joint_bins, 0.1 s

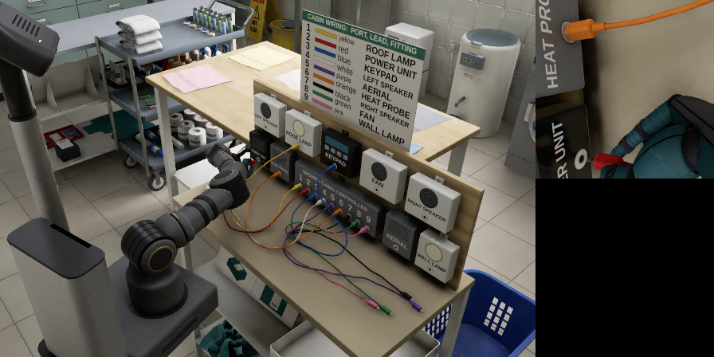R joints 15 81 69 70 61 -49 48, 707 188 57, 94 29 -16, -6 -32 -94, 2, tips 13 29 105, 14 49 106, 5 37 56. Torso joints 573. Base. Camera -546 -762 1054, 68 48 -56, 57 -82 -1

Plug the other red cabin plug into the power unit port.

127 129 128 125 129 129 126 0 128 128 128 128 128 128 128 128 128 128 128 128 128
